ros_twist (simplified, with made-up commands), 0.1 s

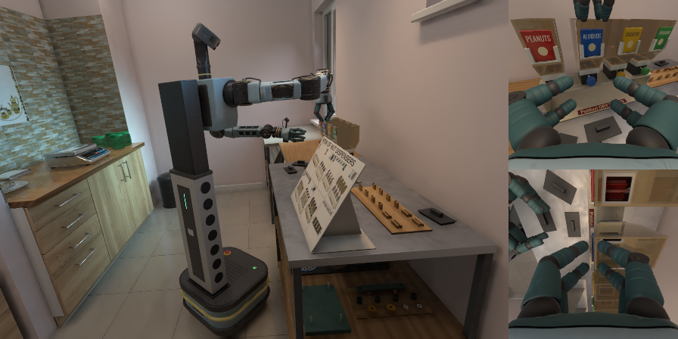R 527 -367 286, 1 -1 -100, 69 -73 2, 11, tips 19 -14 131, 19 14 131, -19 14 131, -19 -14 131. L 481 -276 196, 42 -90 -14, -91 -42 0, 48, tips 19 32 115, 19 -32 115, -19 -32 115, -19 32 115. Base. Camera -777 -1083 494, 68 67 -30, 68 -73 -9

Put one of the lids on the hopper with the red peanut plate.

right_twist: {linear: {x: 0.000, y: 0.000, z: 0.000}, angular: {x: 0.00, y: 0.00, z: 0.00}}
right_gripper: {position: 0.013}
right_thumb: {thumb_x: 0.000, thumb_y: 0.000, thumb_z: 0.000}
right_index: {index_x: 0.000, index_y: 0.000, index_z: 0.000}
right_middle: {middle_x: 0.000, middle_y: 0.000, middle_z: 0.000}
right_ring: {ring_x: 0.000, ring_y: 0.000, ring_z: 0.000}
left_twist: {linear: {x: 0.000, y: 0.000, z: 0.000}, angular: {x: 0.00, y: 0.00, z: 0.00}}
left_gripper: {position: 0.047}
left_thumb: {thumb_x: 0.000, thumb_y: 0.000, thumb_z: 0.000}
left_index: {index_x: 0.000, index_y: 0.000, index_z: 0.000}
left_middle: {middle_x: 0.000, middle_y: 0.000, middle_z: 0.000}
left_ring: {ring_x: 0.000, ring_y: 0.000, ring_z: 0.000}
cmd_vel: {linear: {x: 0.000, y: 0.000}, angular: {z: 0.00}}
